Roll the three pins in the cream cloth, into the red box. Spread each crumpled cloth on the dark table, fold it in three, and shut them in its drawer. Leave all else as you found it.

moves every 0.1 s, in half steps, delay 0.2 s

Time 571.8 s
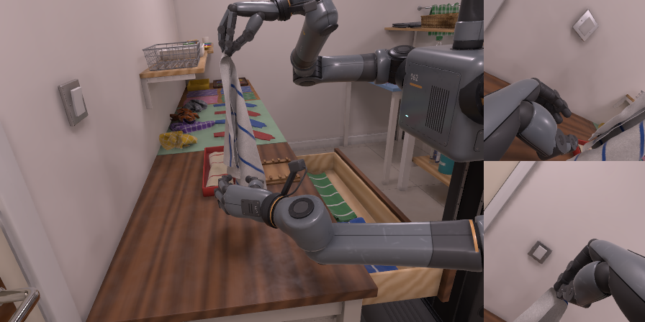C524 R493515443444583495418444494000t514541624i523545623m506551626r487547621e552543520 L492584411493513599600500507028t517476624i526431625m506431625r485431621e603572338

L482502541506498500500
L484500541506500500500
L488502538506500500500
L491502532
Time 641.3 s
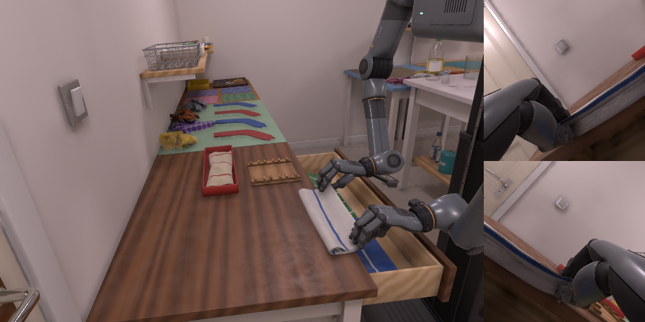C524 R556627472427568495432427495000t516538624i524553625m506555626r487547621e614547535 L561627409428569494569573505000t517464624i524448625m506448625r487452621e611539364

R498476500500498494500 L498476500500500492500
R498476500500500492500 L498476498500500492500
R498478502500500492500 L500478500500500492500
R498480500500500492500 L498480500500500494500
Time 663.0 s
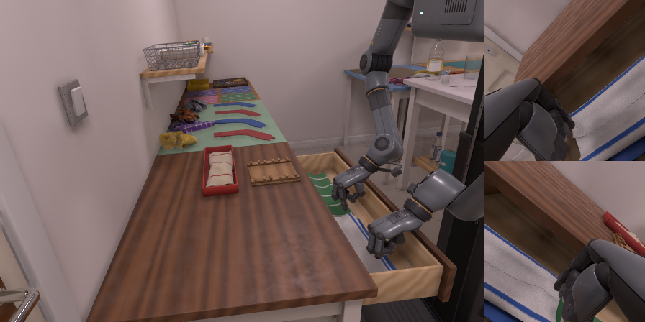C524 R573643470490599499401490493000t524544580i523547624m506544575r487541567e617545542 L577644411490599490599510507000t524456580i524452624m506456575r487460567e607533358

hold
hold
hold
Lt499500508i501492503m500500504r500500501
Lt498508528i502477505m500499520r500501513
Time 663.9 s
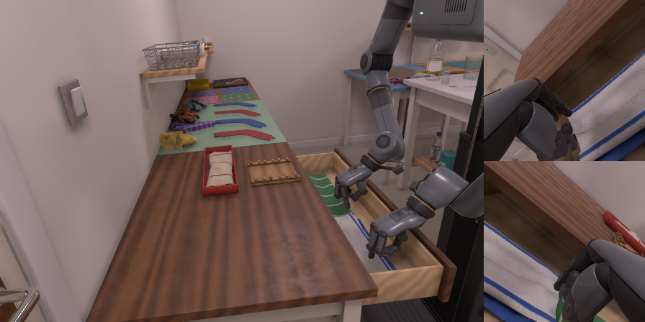C524 R574643470491600499401491493000t524544580i523547624m506544575r487541567e618545544 L579644411492599490599509507008t521465609i526428629m506453599r487461584e608533356

Lt499512497m500483499r497472499
Lm500491499r499488497
hold
Rt500500501i500501501 Lt500501500
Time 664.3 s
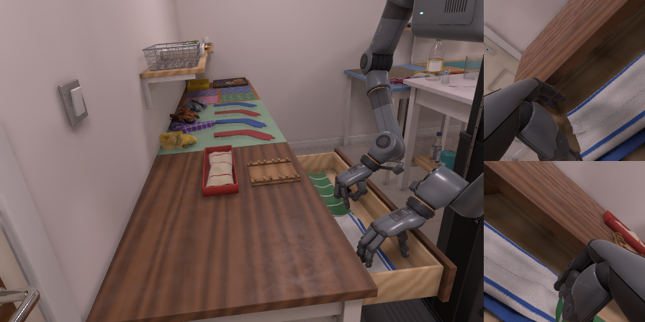C524 R574643470491600499401491493000t524544580i523547624m506544575r487541567e617545544 L579644411492599490599509507096t517511622i529395624m506396625r482397622e608533356

Rt500500509i501512503m500500506r500499502 Lr500499500
Rt497488532i503530505m500509527r500499518
Rt495462541i504548501m500535544r500515543
Rt494445529i504546497m500559539r497547551
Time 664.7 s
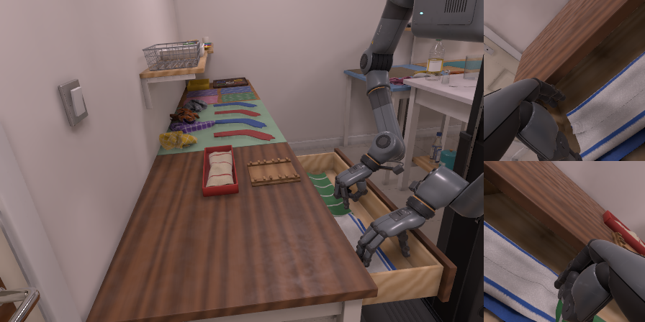C524 R574643470491600499401491493000t524544582i524550625m506543577r487540567e617545544 L579644411492599490599509507096t517513622i529394623m506393624r482393621e608533356

Rt497460511m500552519r495560533
Rt499479499i501514496m500526503r496545510
Rt500492498m500510499
Rr499512498
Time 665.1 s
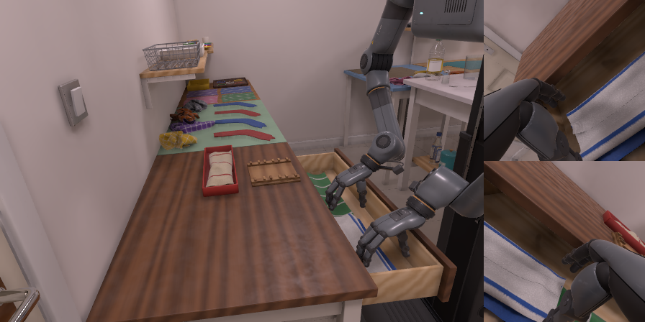C524 R574643470491600499401491493088t517495624i529601625m506597625r484581623e617545544 L579644411492599490599509507096t517513622i529394623m506393624r482393621e608533356

Rr499507499
R500502500t499507501i500496500m500493500r500496499 L500502500t500495501i499510501m500506500r501506500
R500508500t499511501i499490500m500487500r501489500 L500506500t500490502i498516502m500511500r501511500
R500510498502500500500t500513501i499490500m500487500r501489500 L500510502t500489501i499515501m500513500r501512500
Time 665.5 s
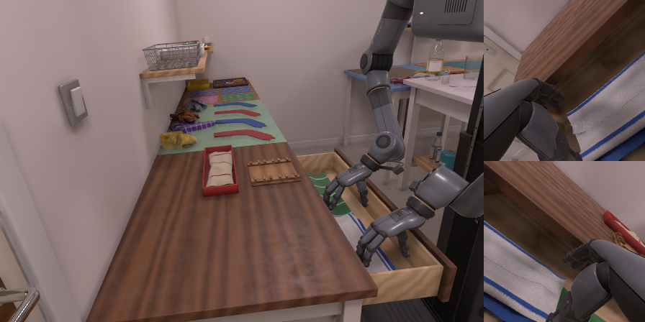C524 R574643470491600499401491493096t517488622i529604624m506606624r482606621e617545544 L579644411492599490599509507096t517513622i529394623m506393624r482393621e608533356

R500512498502500502500t500513500i499492499m500488500r501489500 L500512502500500502500t500487500i499513500m500513500r501512500
R500512500t500513500i499492499m500488500r501489500 L500512500t500488500i499511500m500512500r501512500
R500512500t500513500i499489500m500488500r501489500 L500510500t500487500i499512500m500512500r501512500
R500510498502500500500t500513500i499488500m500488500r501489500 L498510502502500502500t500486500i499512500m500512500r501512500
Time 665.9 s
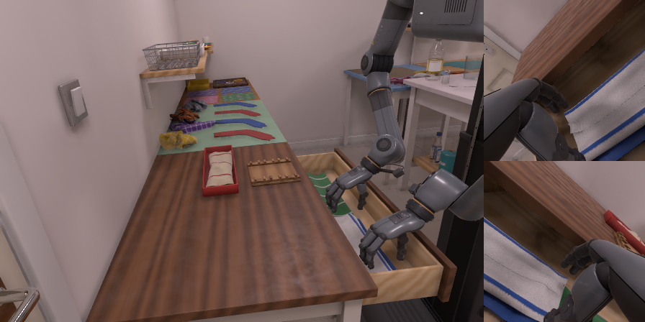C524 R574645470490600500401490493073t517502623i528592625m506591624r483592621e618545542 L579646411491599490599510507073t517500624i527412625m506407624r483407621e608534358

R498510498502500502500t500511500i499488500m500488500r501488500 L498510502t500488500i499512500m500512500r501512500
R498510500t500509500i499488500m500488500r501488500 L498510500t500490500i499512500m500512500r501512500e496504510
R498510500t500508500i499488500m500488500r501487500 L498510500t500491500i499505500m500512500r501512500e494504510
R498508498502500500500t500509500i499489500m500495500r501494500 L498508502500500502500t500491500i499506500m500510500r501510500
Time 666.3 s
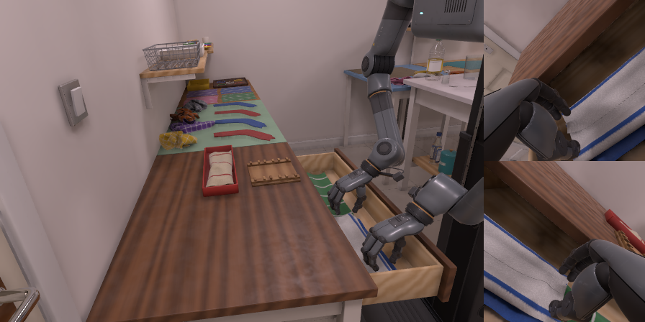C524 R573647470489599501401489493039t517519623i526576625m506573624r485575621e618546540 L578648412490599491599511507038t517482624i526430625m506425624r485425621e609535359

R498508498t500508500i499494500m500495500r501494499 L498508500t500491500m500505500r500505500
R498508500502500502500t500503500i500496500 L498508500t500496500m500503500r500503500
R498506500t500503500r500497500 L498508500t500496500
R498506500t500504499i500496499 L498506502t500497499i500503499m500502500
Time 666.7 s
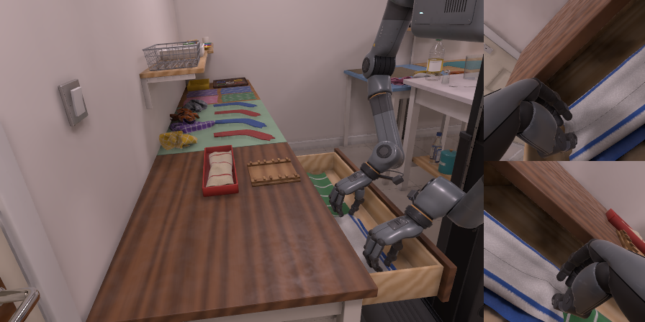C524 R573649470489599502401489493019t517529624i525564625m506564625r486565621e618547538 L578650412489599491599512507019t517472624i525437625m506436625r486436621e608536361

R496506498t500501500i500500499 L498506502500500502500t500499500i500500499m500501500
R496504498502500502500i500501500 L498506500t500499500i500499500
R496504500t500499500 L498506500
R496506500 L496504500
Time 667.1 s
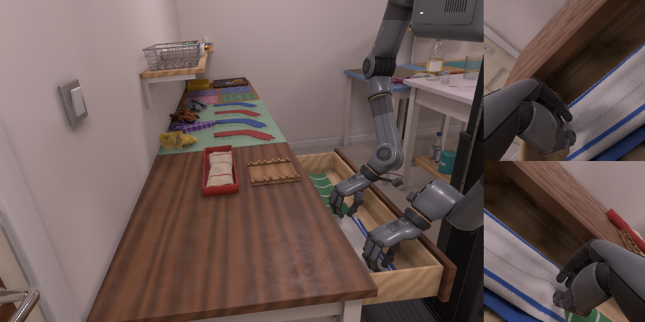C524 R572651470488599502401488493014t517532623i525561624m506563625r486563621e617547537 L577651412488599491599512507014t517469623i525439624m506438625r486437621e609537362

R494506500 L494504500
R492504500e490502494 L494504500500500502500
R492504500502500502500e490502494 L494506500
R492504498 L494506502
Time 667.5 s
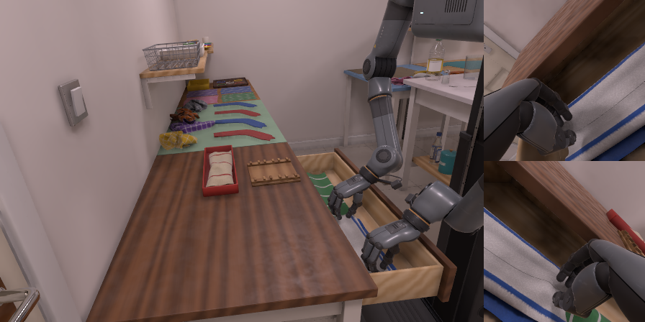C524 R571652470487599503401487493016t517531623i525563625m506563625r486563621e617548535 L576653412488599491599513507015t517469623i525437625m506438625r486437621e609538363

R492504498 L494504502
R492504498 L492504500500500502500
R492504500502500502500 L492504498
R490504500 L492504500
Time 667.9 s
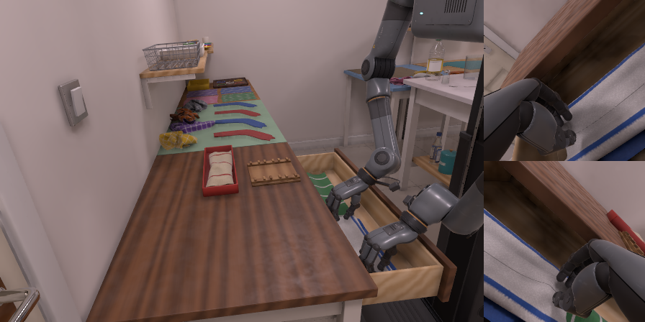C524 R569653469486599504401487493016t517531623i525563625m506563625r486563621e616548534 L575654412487599491599514507015t517469623i525437625m506438625r486437621e608538364

R488502499 L492504500
R488502499 L492502500
R488502497 L492502500500500502500
R488502497500500502500 L490502502
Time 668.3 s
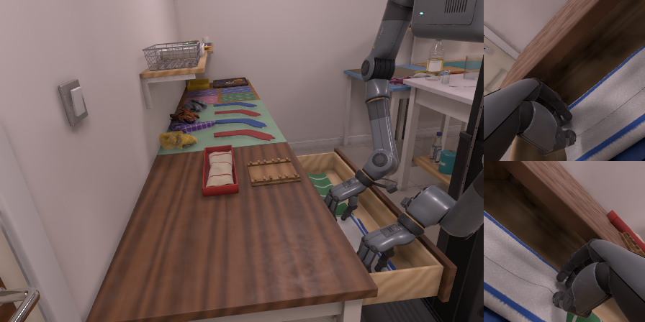C524 R567653469485599505401486492016t517531623i525563625m506563625r486563621e615549532 L573655412486599491599514507015t517469623i525437625m506438625r486437621e608539365

R488502497 L490502502
R488502499502502500500 L490502500
R488502499502502500500 L492502500
R492500498 L492502500
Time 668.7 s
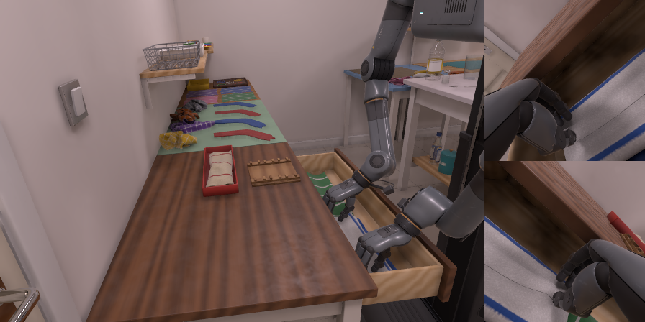C524 R564654469485599505401485493016t517531623i525563625m506563625r486563621e614549531 L571655412486599491599515507015t517469623i525437625m506438625r486437621e608539366

R496500498 L496500500498500502500
hold
R500500502 L502500500500500500500
hold
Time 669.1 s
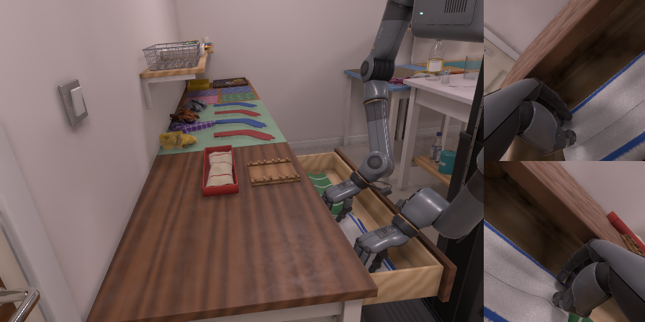C524 R563654468485599506401485493016t517531623i525563625m506563625r486563621e613549530 L569655412485598490598516507015t517469623i525437625m506438625r486437621e608539366

hold
R500504500 L500502500
R502506500 L500506500500500498500
R502508500498498500500 L502508500
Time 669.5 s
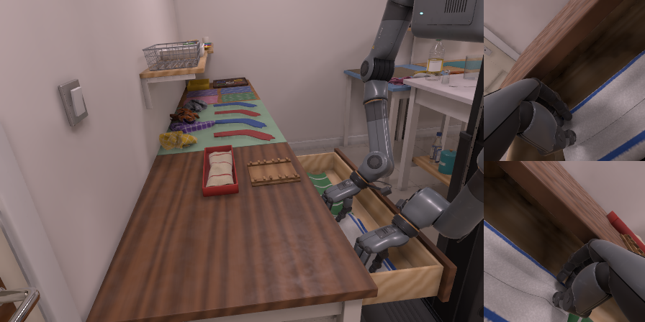C524 R563654469485599506401485493016t517531623i525563625m506563625r486563621e613549530 L570655412485598490599516507015t517469623i525437625m506438625r486437621e608540366

R502508500 L500508500500500498500
R500510500 L500508500500500498500
R500510500498500498500 L500508500500500496500
R500508500 L502508500
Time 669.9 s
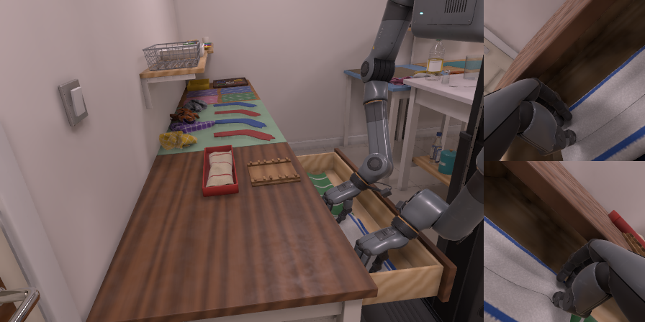C524 R563656469484599505401485493016t517531623i525563625m506563625r486563621e613549529 L570657412486599490599514507015t517469623i525437625m506438625r486437621e608540367

R500506502 L500506500e494500506
R502504500
Rt500500501 Lt500501500
hold
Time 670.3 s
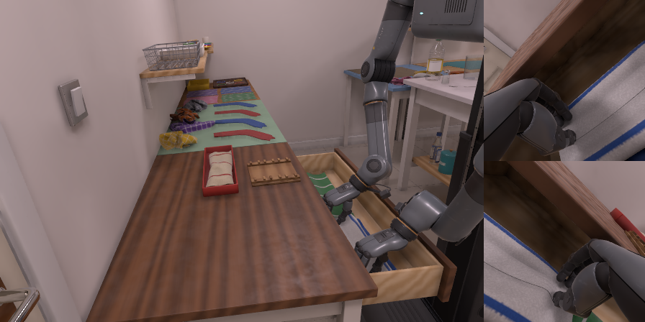C524 R563657469485599504401486493016t517531623i525563625m506563625r486563621e613550528 L570658412488599491599513507015t517468623i525437625m506438625r486437621e607540368

R500502500
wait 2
R502502500t500498500 L502502500
R504500500t500497500
R506502500 L504500500
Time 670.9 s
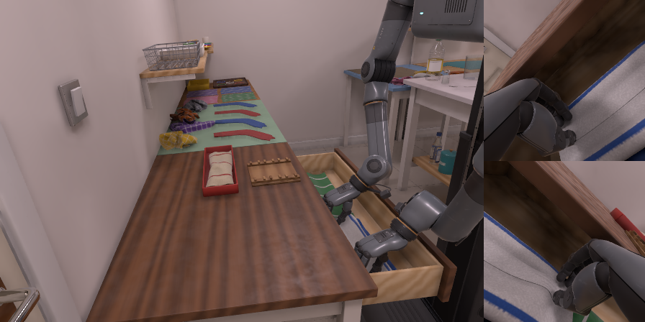C524 R563658469485599504401486493014t517532624i525563625m506563625r486563621e613550528 L570658412488599491599513507015t517469623i525437625m506438625r486437621e607540368

R506502500
R506500500t500497501 L502502500
R506502500 L502502500
R504502500 L504500500
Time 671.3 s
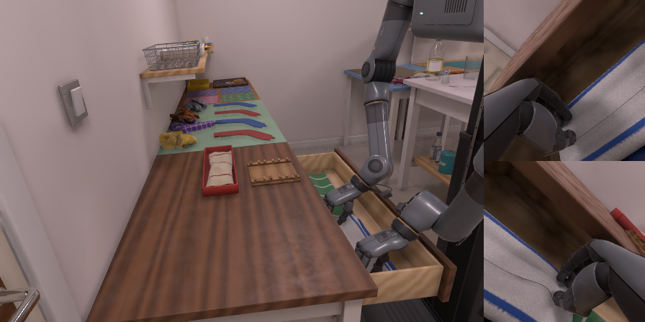C524 R564658469485599504401486493015t517532623i525563625m506563625r486563621e614550528 L570659412488599491599513507015t517469623i525437625m506438625r486437621e607540368

R504500500t500497501 L504500500t499502501
R506502500 L504502500
R506502500
R506500500
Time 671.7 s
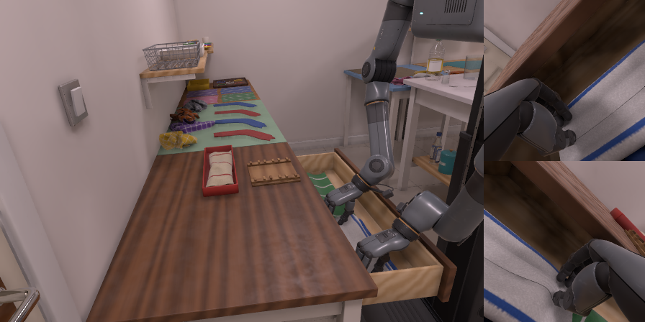C524 R565658469485599504401486493015t517531624i525563625m506563625r486563621e614550528 L571659412488599491599513507015t517469624i525437625m506438625r486437621e608541368

R504500502 L502502500
R504502502 L504502500
R504502500t500497500 L504500500t500502500
Lt500503500
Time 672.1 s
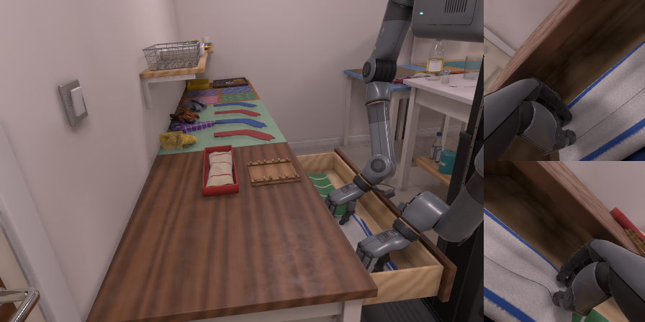C524 R566658469485599504401486493016t517531624i525563625m506563625r486563621e615550528 L571659412488599491599513507014t516468624i525437625m506438625r486437621e608541368

hold
Lt501503501
hold
Rt500502500i500496500m500496500r500495500 Lt500497500i500504500m500504500r500504500
Rt500504500i500495500m500495500 Lt500494500i500505500m500505500r500505500
Rt500504500i499495500m500495500r501494500 L500502500i499505500m500505500r500505500
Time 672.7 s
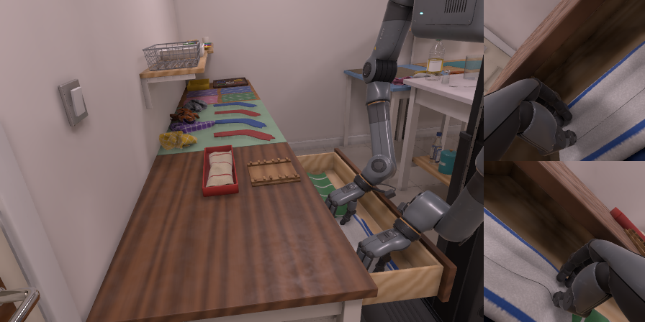C524 R567658469485599504401486493016t517531623i525563625m506563625r486563621e615550528 L572659412488599490599513507015t517469624i525437625m506438625r486437621e608541368

Rt500504500i499494500m500495500r501494500 Lt500495500i499506500m500505500r500505500
Rt500504500i499494500m500495500r501494500 Lt500494500i499506500m500505500r500505500
R498502500t500504500i499494500m500495500r501494499 Lt500494500i499506500m500506500r500505500
Rt500505500i499494499m500494500r501494499 Lt500493499i499506499m500507499r500506500
